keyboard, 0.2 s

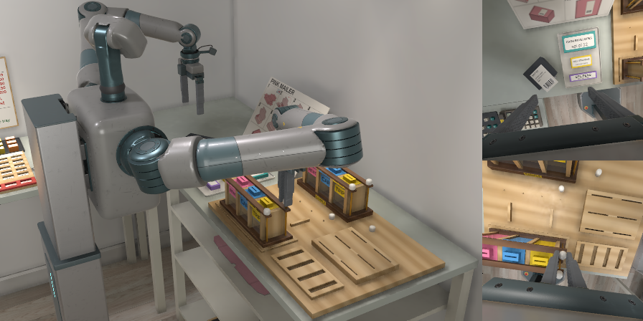R 121 874 1489, 0 100 0, 47 0 -88, 18. L -188 771 2009, 0 100 0, 46 0 -89, 128. Base. Camera 1040, -1 45 89, 100 1 0

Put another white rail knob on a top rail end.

R> f2 x18
